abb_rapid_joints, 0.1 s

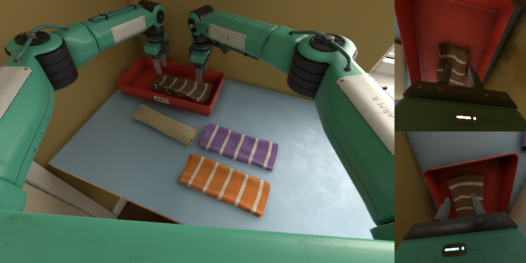R joints 89 -3 -99 43 -86 81 -30, 757 34 88, 4 -1 -100, -96 26 -4, 50. L joints 87 18 -96 44 93 -81 -79, 807 206 80, 3 -1 -100, 97 -26 3, 40. Torso joints 553. Base. Head 4 54. Camera 130 6 574, 58 4 -81, 7 -100 0
T_ROB_R: MoveAbsJ [89.0,-2.7,-99.3,42.6,-86.1,81.3,-29.6], vmax, fine, tool0;
T_ROB_R: g_MoveTo 49.7;
T_ROB_L: MoveAbsJ [87.5,17.6,-96.2,43.8,93.0,-81.5,-78.9], vmax, fine, tool0;
T_ROB_L: g_MoveTo 40.1;
Set_torso [553.2];
Set_base [0.0,0.0,0.0];
Set_head [4.1,54.0];

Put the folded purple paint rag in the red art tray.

T_ROB_R: MoveAbsJ [89.0,-3.0,-99.5,42.2,-86.2,81.7,-29.7], vmax, fine, tool0;
T_ROB_L: MoveAbsJ [87.4,17.6,-96.2,43.9,93.0,-81.4,-78.8], vmax, fine, tool0;
